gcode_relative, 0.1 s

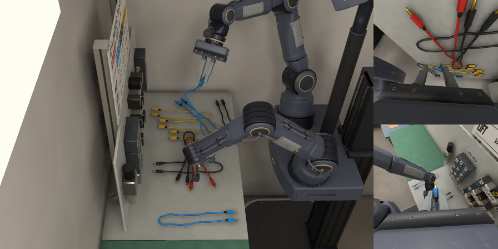R 471 30 467, 30 57 -77, 91 -40 6, 13. L 450 44 91, -23 -64 -73, 95 -31 -3, 39. Base. Camera 554 1254 1466, -2 -71 -71, -100 2 0

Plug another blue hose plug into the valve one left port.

T1 G91 G1 X0.0 Y0.0 Z0.0 A0.0 B0.0 C0.0 S0.0
